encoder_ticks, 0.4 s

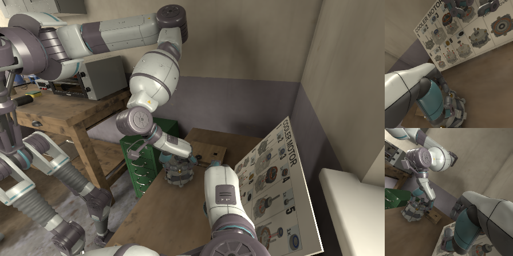R joints 76 30 -42 71 119 -80 -76, 771 -63 169, -9 56 -82, -14 81 57, 19, tips 24 31 133, 25 86 135, 8 54 93. L joints 125 26 -126 121 52 -86 123, 611 82 78, -6 16 -99, -92 -38 0, 3, tips 25 -41 133, 27 -75 135, 9 -54 92. Torso joints 459. Base. Camera 811 -359 535, -27 82 -51, 96 28 -4
2916,2387,1567,2860,3403,1137,1181,19,24,31,133,25,86,135,8,54,93,3470,2346,614,3426,2643,1071,3449,3,25,-41,133,27,-75,135,9,-54,92,459,0,0,2048

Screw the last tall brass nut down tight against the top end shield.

2915,2386,1566,2858,3403,1137,1180,19,24,30,133,25,86,135,8,55,93,3426,2309,675,3346,2800,953,3631,3,25,-41,133,27,-75,135,8,-54,92,460,0,0,2048
